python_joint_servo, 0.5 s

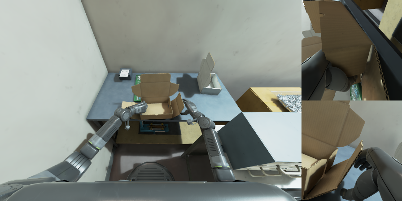R joints -1 14 3 95 59 -31 -28, 507 -222 55, 49 39 -78, 83 4 55, 60, tips 15 9 124, 21 85 126, 4 85 125, -13 85 122, -27 87 109. L joints 18 19 -34 87 41 -32 -84, 536 71 29, 80 3 -60, -5 100 0, 0, tips 17 -44 121, 21 -57 125, 4 -56 124, -14 -55 123, -28 -55 109. Torso joints 396. Base. Head 0 50. Camera 66 -1 664, 64 0 -77, 0 -100 0
right.servo_j([-0.015, 0.247, 0.046, 1.660, 1.025, -0.534, -0.495])
right.gripper.move(0.060)
right.move_thumb(0.015, 0.009, 0.124)
right.move_index(0.021, 0.085, 0.126)
right.move_middle(0.004, 0.085, 0.125)
right.move_ring(-0.013, 0.085, 0.122)
right.move_little(-0.027, 0.087, 0.109)
left.servo_j([0.312, 0.330, -0.598, 1.525, 0.723, -0.562, -1.462])
left.gripper.move(0.000)
left.move_thumb(0.017, -0.044, 0.121)
left.move_index(0.021, -0.057, 0.125)
left.move_middle(0.004, -0.056, 0.124)
left.move_ring(-0.014, -0.055, 0.123)
left.move_little(-0.028, -0.055, 0.109)
torso.move(0.396)
base.move(0.000, 0.000, 0.000)
head.move(0.000, 0.872)

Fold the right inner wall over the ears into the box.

right.servo_j([0.087, 0.371, -0.081, 1.616, 1.305, -0.627, -0.750])
right.gripper.move(0.063)
right.move_thumb(0.015, 0.008, 0.124)
right.move_index(0.021, 0.086, 0.125)
right.move_middle(0.004, 0.085, 0.126)
right.move_ring(-0.013, 0.086, 0.122)
right.move_little(-0.027, 0.088, 0.109)
left.servo_j([0.304, 0.335, -0.608, 1.512, 0.734, -0.526, -1.487])
left.move_thumb(0.019, -0.064, 0.112)
left.move_index(0.020, -0.041, 0.118)
left.move_middle(0.004, -0.053, 0.122)
left.move_ring(-0.013, -0.055, 0.123)
